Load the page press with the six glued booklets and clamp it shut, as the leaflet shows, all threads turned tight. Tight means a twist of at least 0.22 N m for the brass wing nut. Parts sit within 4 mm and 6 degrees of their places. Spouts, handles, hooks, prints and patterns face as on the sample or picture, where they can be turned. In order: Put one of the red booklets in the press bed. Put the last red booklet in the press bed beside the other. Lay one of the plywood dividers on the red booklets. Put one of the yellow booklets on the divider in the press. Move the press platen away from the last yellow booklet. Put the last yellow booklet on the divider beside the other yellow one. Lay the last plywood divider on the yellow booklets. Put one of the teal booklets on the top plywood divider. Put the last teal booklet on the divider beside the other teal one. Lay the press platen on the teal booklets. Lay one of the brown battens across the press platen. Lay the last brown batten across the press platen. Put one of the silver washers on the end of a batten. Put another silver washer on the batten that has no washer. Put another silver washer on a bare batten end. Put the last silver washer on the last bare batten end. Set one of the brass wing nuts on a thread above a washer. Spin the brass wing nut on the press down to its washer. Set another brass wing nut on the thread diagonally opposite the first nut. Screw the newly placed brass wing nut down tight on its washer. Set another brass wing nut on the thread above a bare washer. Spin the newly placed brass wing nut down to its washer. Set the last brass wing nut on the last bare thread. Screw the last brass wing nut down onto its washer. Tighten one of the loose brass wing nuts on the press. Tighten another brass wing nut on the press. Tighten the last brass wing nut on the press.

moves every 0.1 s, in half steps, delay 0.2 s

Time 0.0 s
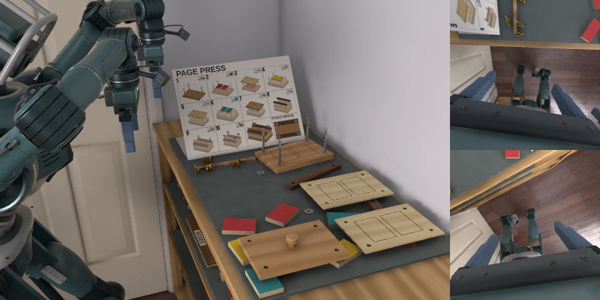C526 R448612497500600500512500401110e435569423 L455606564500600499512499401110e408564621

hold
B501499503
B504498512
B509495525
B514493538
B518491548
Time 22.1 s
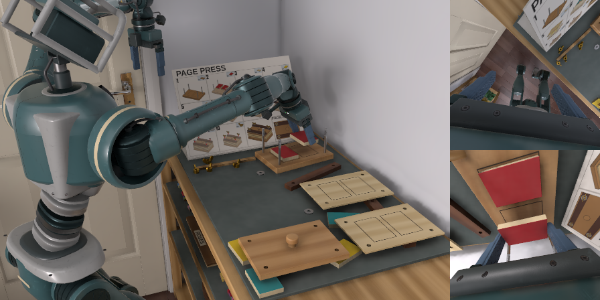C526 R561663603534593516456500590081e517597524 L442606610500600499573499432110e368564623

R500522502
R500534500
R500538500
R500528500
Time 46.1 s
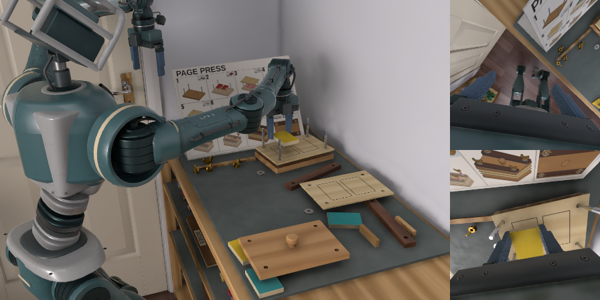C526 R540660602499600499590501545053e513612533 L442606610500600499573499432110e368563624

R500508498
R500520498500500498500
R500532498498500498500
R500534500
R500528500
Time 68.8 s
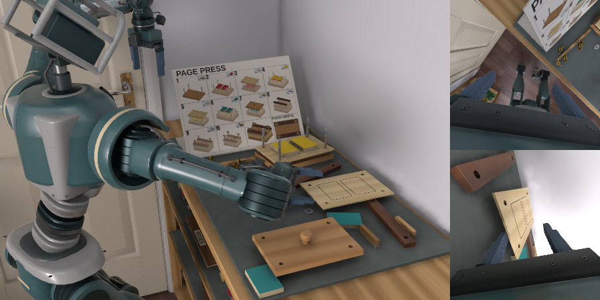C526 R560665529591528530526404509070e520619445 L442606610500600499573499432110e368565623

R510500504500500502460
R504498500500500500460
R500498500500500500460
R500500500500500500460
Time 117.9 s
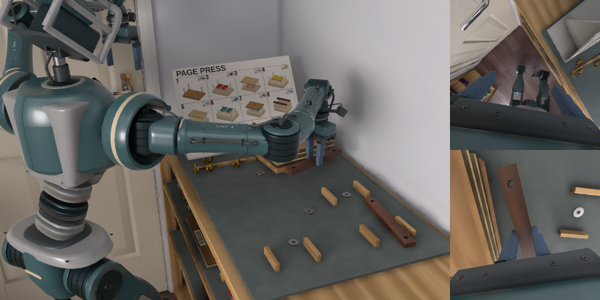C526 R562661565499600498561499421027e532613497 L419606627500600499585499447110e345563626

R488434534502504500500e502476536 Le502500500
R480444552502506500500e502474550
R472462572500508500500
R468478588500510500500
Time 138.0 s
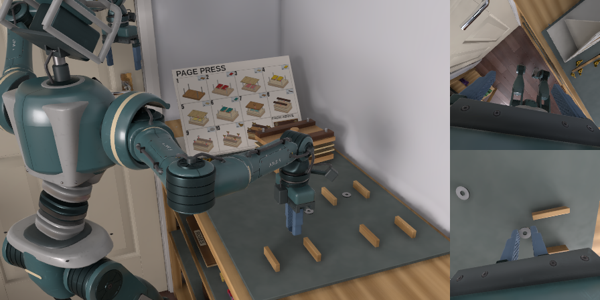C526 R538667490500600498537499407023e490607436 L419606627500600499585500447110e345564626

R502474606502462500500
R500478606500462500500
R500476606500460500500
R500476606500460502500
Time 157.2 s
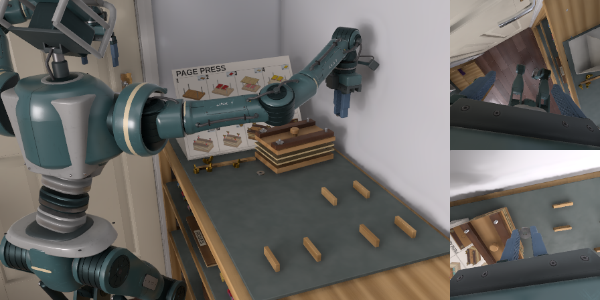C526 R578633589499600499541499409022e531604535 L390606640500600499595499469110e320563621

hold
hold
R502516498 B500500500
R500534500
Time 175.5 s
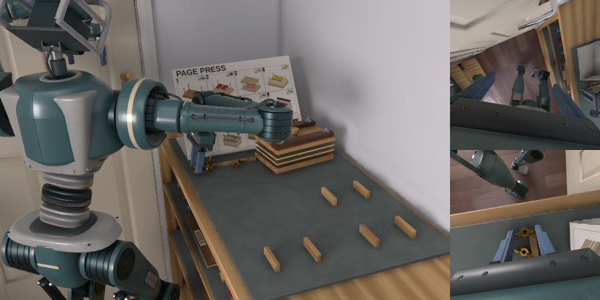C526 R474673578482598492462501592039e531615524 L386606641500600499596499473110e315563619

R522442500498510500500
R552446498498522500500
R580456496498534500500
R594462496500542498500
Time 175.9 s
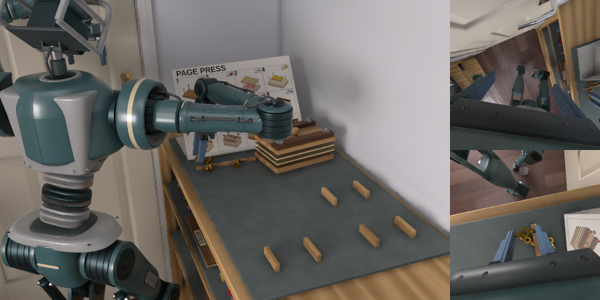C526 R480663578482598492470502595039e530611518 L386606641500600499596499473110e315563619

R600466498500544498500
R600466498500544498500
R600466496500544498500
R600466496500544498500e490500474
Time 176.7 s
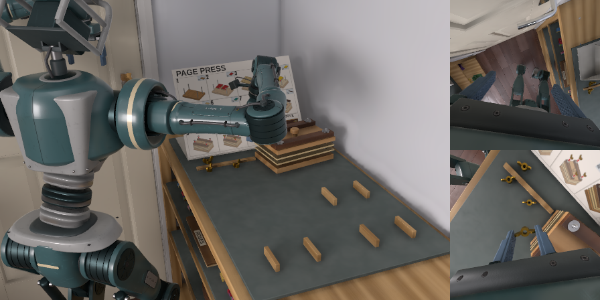C526 R523648577482598504534502594039e524605501 L386606641500600499596499473110e315563619

R566482498500528498500
R542500500500518498500
R522516500500510500500
R508516500
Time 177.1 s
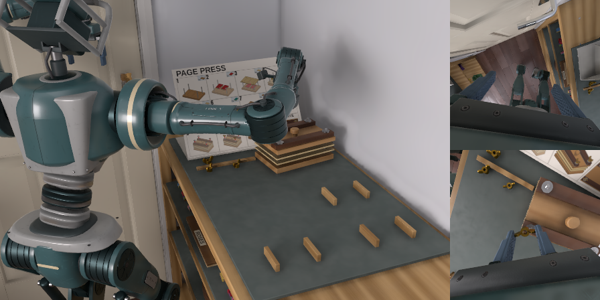C526 R537644577484598508554502584039e524605502 L386606641500600499596499473110e315563619

hold
R498502500
hold
hold
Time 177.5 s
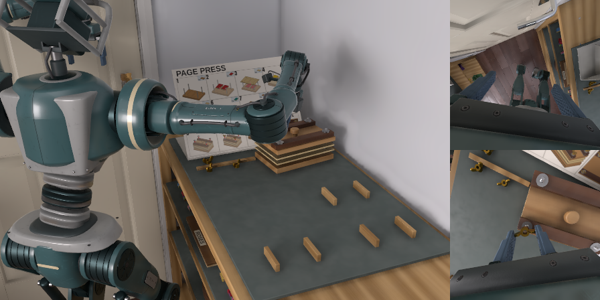C526 R538646577484598508555502583039e524604501 L386606641500600499596499473110e315563619

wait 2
R500502502
R502506504
R502508504502500498500
R500508504
R500508504502502500500
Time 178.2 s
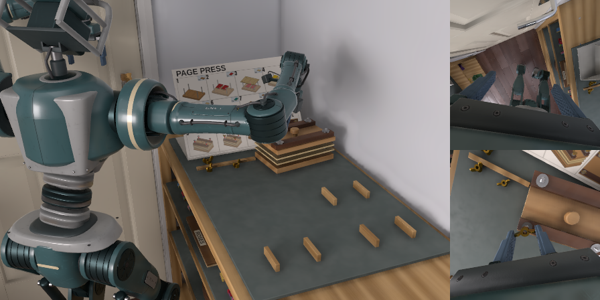C526 R538647577484598509555502583039e524604501 L386606641500600499596499473110e315563619

R500508504
R502510502
R500510500
R500508498
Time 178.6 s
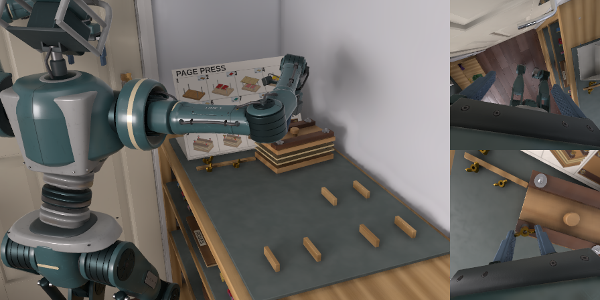C526 R538649578485598510556500583039e524604501 L386606641500600499596499473110e315563619

hold
R500502500
hold
hold
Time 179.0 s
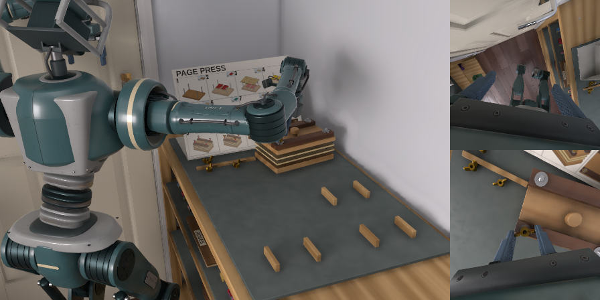C526 R538650578485598510556500583039e524604501 L386606641500600499596499473110e315563619

R500500500500500500510
R500500500500500500509
hold
hold
R500500500498500496500
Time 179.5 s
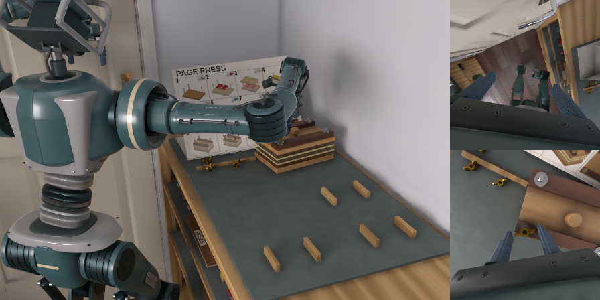C526 R538650578485598510556500583048e524604501 L386606641500600499596499473110e315563619

R500500500494500492500
R500502502490500488500
R500504502486500484500
R498504502488500482500
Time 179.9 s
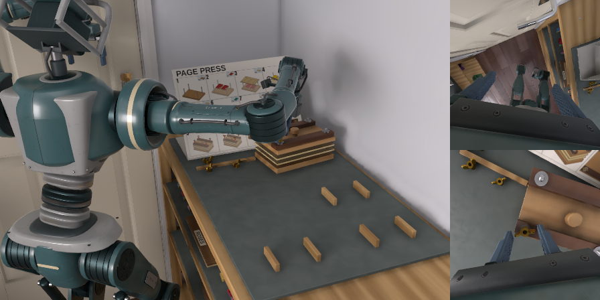C526 R538650578489599507556501583048e525605502 L386606641500600499596499473110e315563619

R498502500492500486500
R492502504494500494500
R480502514
R472500510498500500492
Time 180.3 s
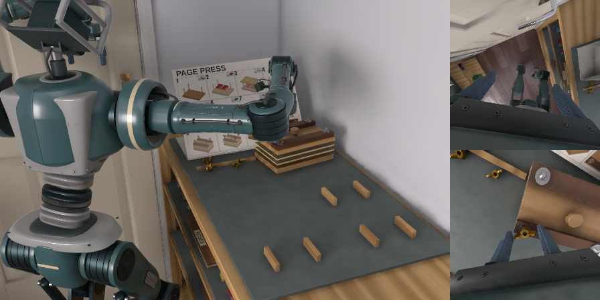C526 R538651578500600499556501583048e526605505 L386606641500600499596499473110e315563619

R468500496
R486500486
R516500490
R534500490
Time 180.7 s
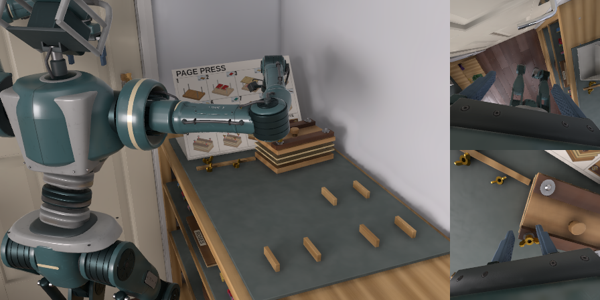C526 R532651579500600498556502583040e526605505 L386606641500600499596499473110e315563619

R538502482
R532500470
R522500462e486494468
R504500464
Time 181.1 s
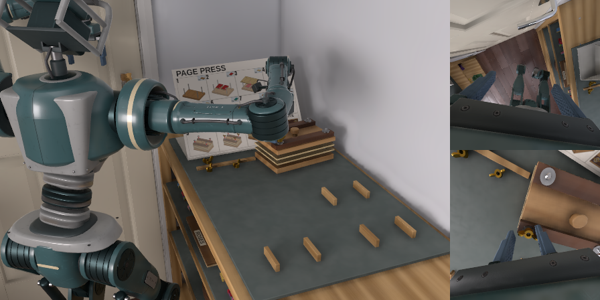C526 R539651575499600498556502583040e524604502 L386606641500600499596499473110e315563619

R488500468
R474500478
R464500488500500500500
R458500502
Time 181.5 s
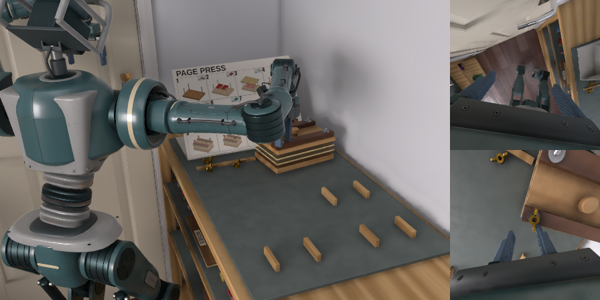C526 R539651569500600498556501583041e521602496 L386606641500600499596499473110e315563619

R460500518
R468500530
R478500538
R494500536
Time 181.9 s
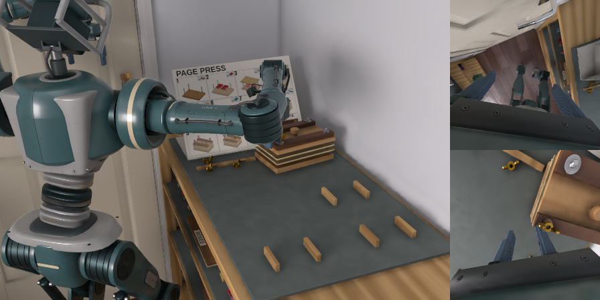C526 R531651570500600499556501583040e522603497 L386606641500600499596500473110e315563619

R512502532
R524502524
R534500514
R540500498
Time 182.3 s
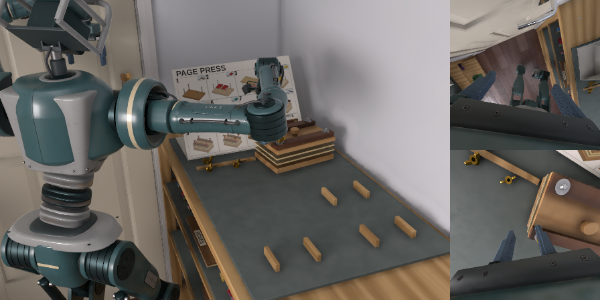C526 R531652577500600498556501583040e525605504 L386606641500600499596499473110e315563619

R540500482
R534500470
R524500464
R506500464
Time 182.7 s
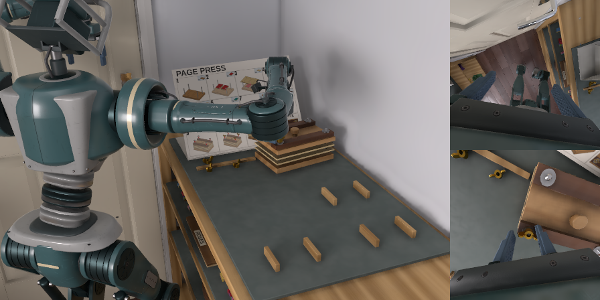C526 R538652576499600499556501583040e524604502 L386606641500600499596499473110e315563619

R490502466
R476502476
R466500486e490500482
R460500502e498506496
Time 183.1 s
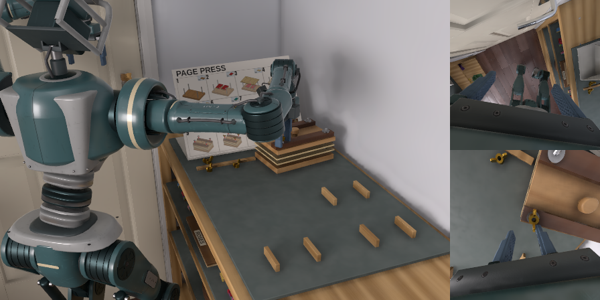C526 R539652569500600499556501583041e521601496 L386606641500600499596499473110e315563619

R460500516
R466500528
R476500536
R492500538
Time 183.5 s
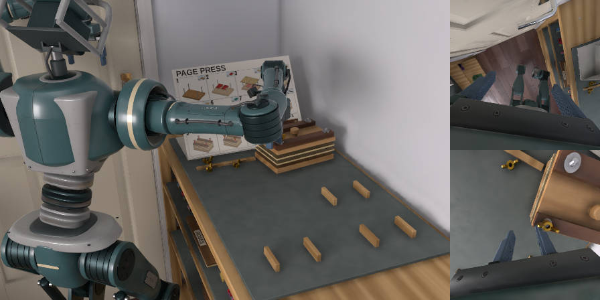C526 R530652571500600499556501583040e522603497 L386606641500600499596500473110e315563619

R508500534
R522500526
R534500514
R540500500
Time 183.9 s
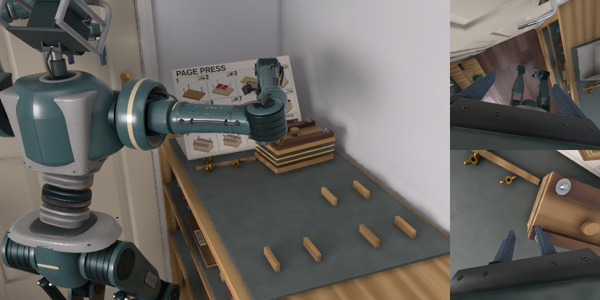C526 R530652577500600498556501583040e525605504 L386606641500600499596500473110e315563619

R540502484
R532502480
hold
R504500498
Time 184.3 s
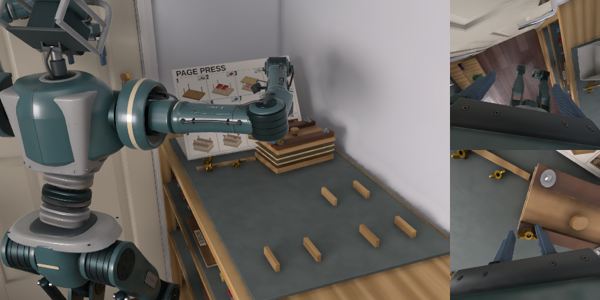C526 R539652576500600499556501583040e525604503 L386606641500600499596499473110e315563619

hold
hold
hold
R506500484
R508500468
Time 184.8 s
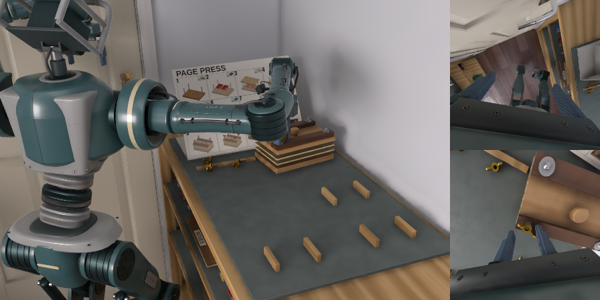C526 R539652575500600499556501583040e525604503 L386606641500600499596499473110e315563619

R500500462
R486500468
R472500480
R464500492
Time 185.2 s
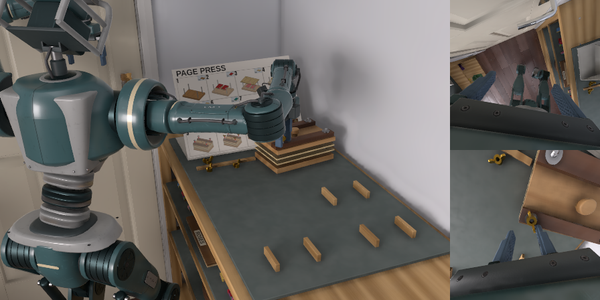C526 R539652569500600499556501583041e521602496 L386606641500600499596499473110e315563619

R460500506
R462500518
R468500530
R478500538
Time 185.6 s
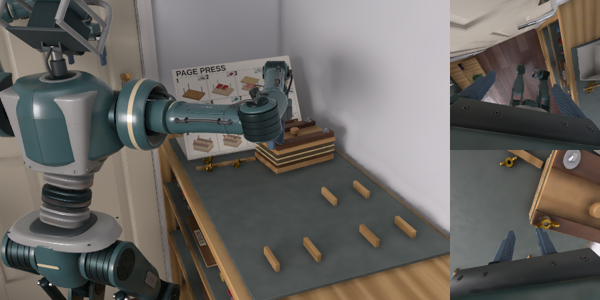C526 R532652569500600499556501583040e521601496 L386606641500600499596500473110e315563619

R498502538
R514502532
R526500522
R536500510
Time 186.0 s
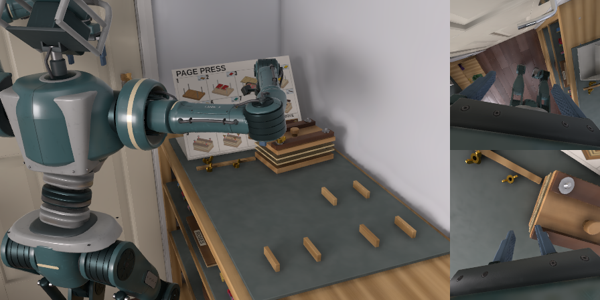C526 R530652577500600498556502583040e525604503 L386606641500600499596500473110e315563619

R540500496
R540500482
R532500470
R522500462e486494470
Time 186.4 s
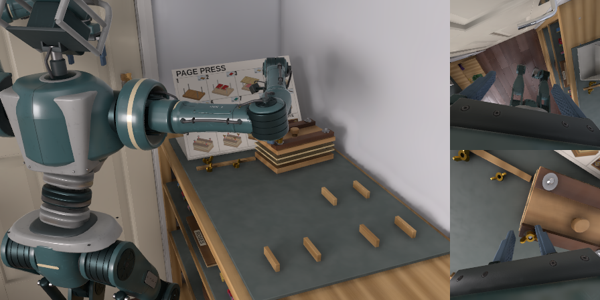C526 R538652577499600499556502583040e525604503 L386606641500600499596499473110e315563619

R502500462
R488500468
R474502478
R464502488
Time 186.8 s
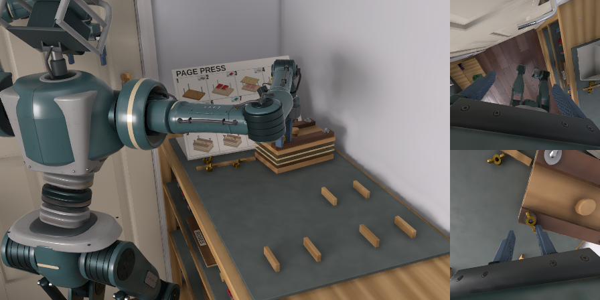C526 R540652569500600499556501583041e522602497 L386606641500600499596499473110e315563619

R458500502
R460500516
R466500530
R474498536
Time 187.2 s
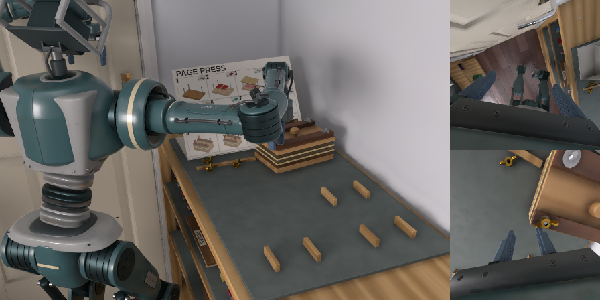C526 R533652568500600499556501583040e521602495 L386606641500600499596500473110e315563619

R488484524
R498470508
R500466502
R498474500
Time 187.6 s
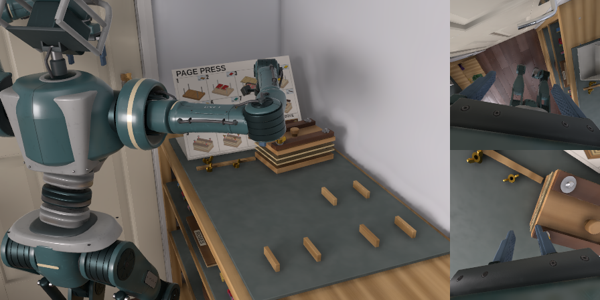C526 R529650574500600498556501583040e523603500 L386606641500600499596500473110e315563619

R500486500
hold
hold
hold
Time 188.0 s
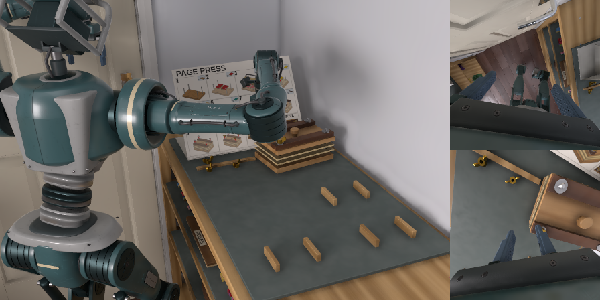C526 R529645574500600499556501583040e524604501 L386606641500600499596499473110e315563619

R488504504500508500500
R472510512500518500500
R450518524500532500500
R432524532500544500500
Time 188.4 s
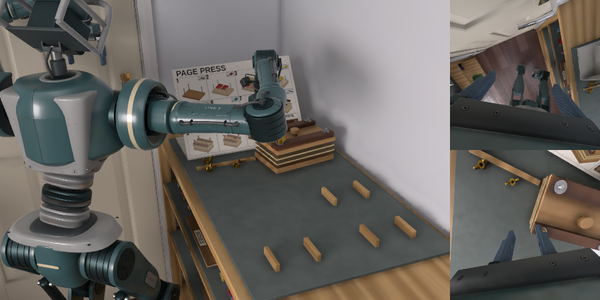C526 R526646575500600499561501579040e524604501 L386606641500600499596499473110e315563619

R422526536500552500500
R418528538500556502500
R416528538500556502500
R416528538500556500500
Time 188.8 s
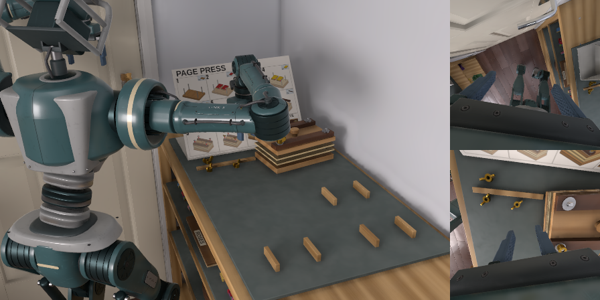C526 R508653583500600498588501547040e528607511 L386606641500600499596500473110e315563619

R416528538500558500500
R418530536500556502500e510530582
R428528532500550502500
R442526526500540500500
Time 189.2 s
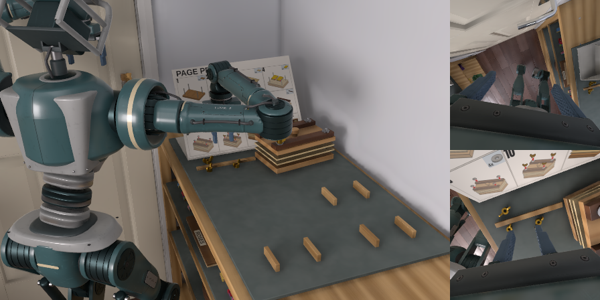C526 R492658590500600498599500513040e531614528 L386606641500600499596500473110e315563619

R464528516500526500500
R484526506
R496516500500504502500
R498506500
